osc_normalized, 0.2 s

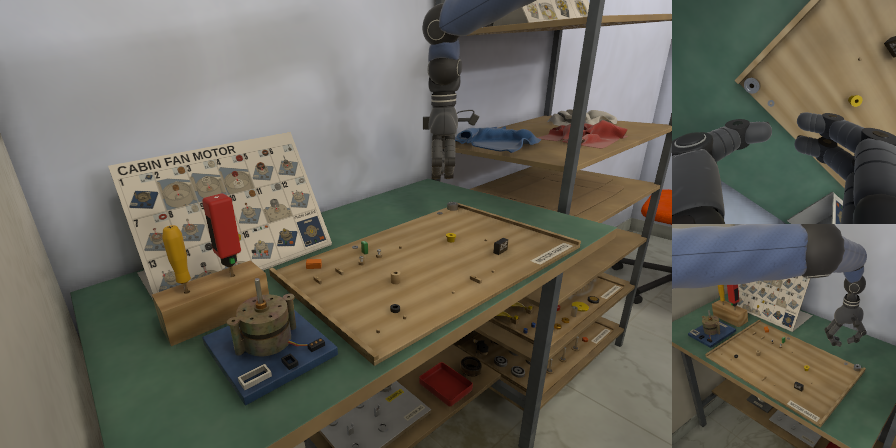R 904 -529 127, -1 1 -100, -70 71 2, 27, tips 0 -26 159, 15 24 160, -15 24 160. Base. Camera 193 267 445, 78 -50 -39, -56 -82 -7

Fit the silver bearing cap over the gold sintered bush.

[0.078, -0.252, -0.123, -0.004, 0.004, -0.055, 0.64, 0.000, 0.000, 0.000, 0.000, 0.000, 0.000, 0.000, 0.000, 0.000, 0.000, 0.000, 0.000]
